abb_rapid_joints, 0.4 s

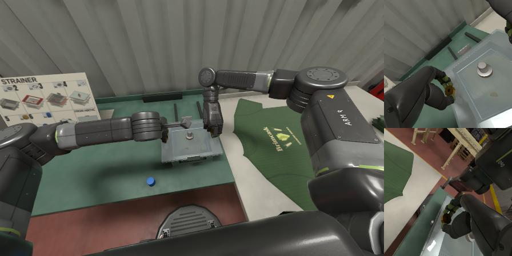R joints 94 30 -103 81 124 -102 -128, 410 -164 108, 0 1 -100, -100 1 0, 21, tips 14 28 124, 24 64 125, 6 64 124, -9 41 57, -21 40 52. L joints 77 30 -85 125 42 -96 89, 409 51 109, 0 0 -100, -100 1 0, 21, tips 15 -28 124, 24 -64 125, 6 -65 125, -10 -41 58, -21 -40 53. Torso joints 329. Base. Head -9 49. Camera 78 -13 555, 63 -10 -77, -16 -99 0
T_ROB_R: MoveAbsJ [94.1,29.7,-103.2,81.2,123.6,-102.2,-128.4], vmax, fine, tool0;
T_ROB_R: g_MoveTo 20.8;
T_ROB_R: Set_thumb [14.0,28.3,123.9];
T_ROB_R: Set_index [23.6,64.5,125.3];
T_ROB_R: Set_middle [5.9,63.7,124.5];
T_ROB_R: Set_ring [-9.4,40.7,57.5];
T_ROB_R: Set_little [-21.2,40.2,52.2];
T_ROB_L: MoveAbsJ [77.4,30.0,-85.0,124.5,41.8,-95.9,89.1], vmax, fine, tool0;
T_ROB_L: g_MoveTo 21.0;
T_ROB_L: Set_thumb [15.4,-28.3,124.3];
T_ROB_L: Set_index [23.6,-63.7,125.4];
T_ROB_L: Set_middle [6.2,-64.9,124.9];
T_ROB_L: Set_ring [-9.6,-40.9,58.1];
T_ROB_L: Set_little [-21.2,-40.1,52.8];
Set_torso [328.9];
Set_base [0.0,0.0,0.0];
Set_head [-9.0,49.5];

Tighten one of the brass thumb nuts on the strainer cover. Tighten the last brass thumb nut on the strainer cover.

T_ROB_R: MoveAbsJ [94.2,42.9,-103.0,89.4,130.4,-79.3,-94.6], vmax, fine, tool0;
T_ROB_R: g_MoveTo 6.2;
T_ROB_R: Set_thumb [18.0,45.7,118.9];
T_ROB_R: Set_index [22.3,55.2,122.3];
T_ROB_R: Set_middle [6.0,57.0,121.3];
T_ROB_R: Set_ring [-9.9,41.6,56.3];
T_ROB_R: Set_little [-21.1,40.7,51.6];
T_ROB_L: MoveAbsJ [80.2,42.8,-86.5,121.3,60.1,-59.8,36.7], vmax, fine, tool0;
T_ROB_L: g_MoveTo 6.0;
T_ROB_L: Set_thumb [15.4,-41.5,121.2];
T_ROB_L: Set_index [22.4,-55.9,123.0];
T_ROB_L: Set_middle [6.1,-58.0,122.3];
T_ROB_L: Set_ring [-10.1,-41.8,56.4];
T_ROB_L: Set_little [-21.3,-41.4,51.2];
Set_base [0.0,-0.1,0.0];
